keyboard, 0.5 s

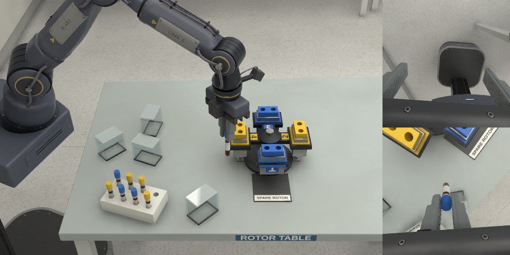R 47 821 965, 0 100 0, 59 0 -81, 14. L -625 652 1615, 0 100 0, 89 0 -46, 110. Base. Camera 1015, -3 64 77, 100 5 0

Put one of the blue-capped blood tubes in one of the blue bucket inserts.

R> d86 r10 w22 q5 x8
